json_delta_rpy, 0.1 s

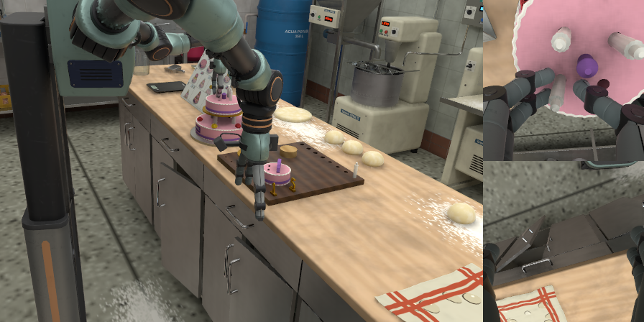R 359 -359 267, 0 0 -100, 0 100 0, 126, tips 0 -75 146, 12 74 147, -12 74 147. L 467 671 187, -2 7 -100, 2 -100 -7, 18, tips 0 18 145, 12 -17 147, -12 -17 147. Base. Camera 132 -1173 727, 22 88 -41, 98 -21 6

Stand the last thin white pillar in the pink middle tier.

{"left": {"position": {"x": 0.0, "y": 0.0, "z": 5.0}}}
